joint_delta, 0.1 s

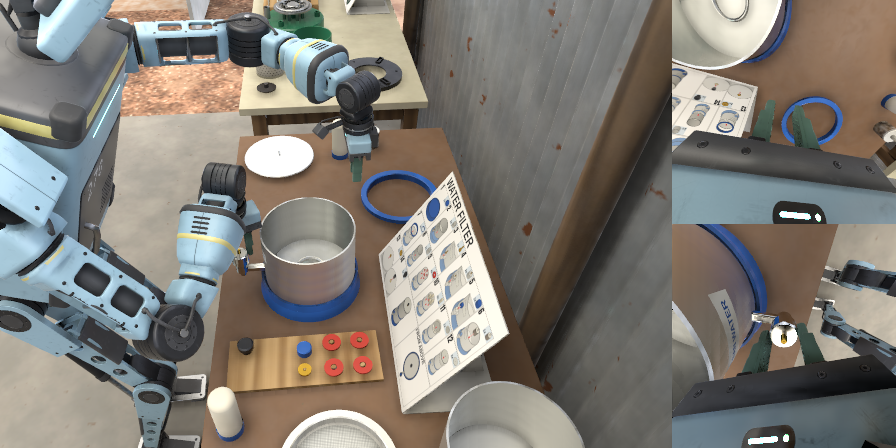R joints 55 10 -63 113 -142 115 142, 332 -10 116, 0 0 -100, -91 -40 0, 37. L joints 108 18 -93 65 88 -85 49, 607 131 222, 0 1 -100, -5 100 1, 26. Torso joints 447. Base. Camera 517 -806 962, 3 72 -69, 100 -5 -1

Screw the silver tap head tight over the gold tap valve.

R500500500500500500500515 B500500500
